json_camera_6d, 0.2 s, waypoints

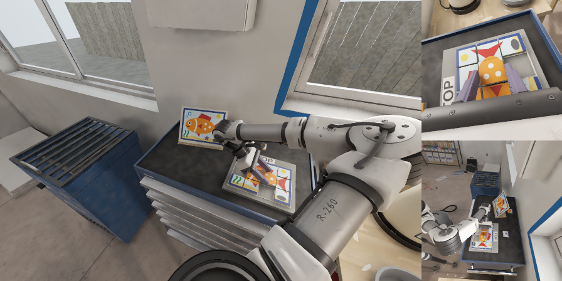R 201 125 565, 70 69 18, -42 60 -68, 49. Base. Camera 1467, 0 -75 -66
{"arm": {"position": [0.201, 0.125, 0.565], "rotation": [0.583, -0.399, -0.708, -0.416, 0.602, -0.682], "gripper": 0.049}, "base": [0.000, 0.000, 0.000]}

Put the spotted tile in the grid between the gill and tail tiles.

{"arm": {"position": [0.201, 0.127, 0.567], "rotation": [0.583, -0.400, -0.708, -0.415, 0.602, -0.682], "gripper": 0.039}, "base": [0.000, 0.000, 0.000]}
